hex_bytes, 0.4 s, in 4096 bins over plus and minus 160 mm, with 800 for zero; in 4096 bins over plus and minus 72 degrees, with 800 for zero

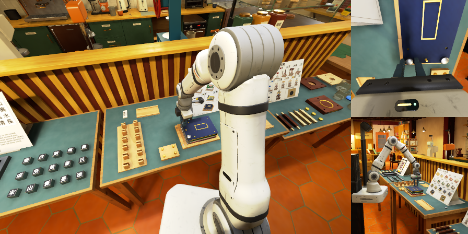R 44 602 486, 0 100 0, 33 0 -94, 26. Base. Head 9 49. Camera 667, 0 75 66, 100 0 0

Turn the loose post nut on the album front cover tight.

8008008047FF80067FFFF800800800800800
